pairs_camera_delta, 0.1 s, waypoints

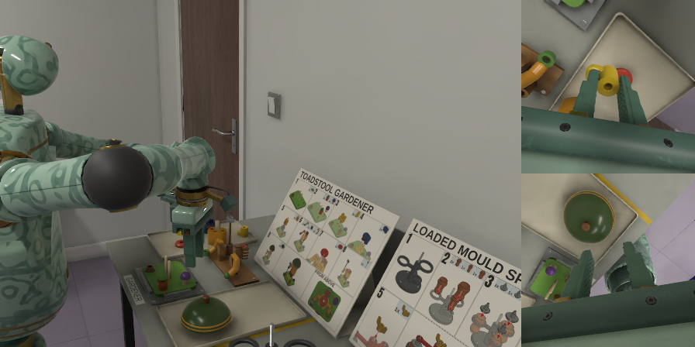R -137 172 1017, -1 96 29, -23 28 -93, 37. L -239 153 1447, -1 96 28, -78 -18 60, 24. Base. Camera 654, 1 -96 -29

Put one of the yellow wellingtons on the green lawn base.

R: position x=+0 y=-1 z=+0 rotation rx=-0.8 ry=+0.2 rz=+0.1 | L: position x=+0 y=+1 z=-58 rotation rx=-0.5 ry=+29.7 rz=+8.9 grip=-24 | base forward=+0 left=+0 turn_left=+0.0
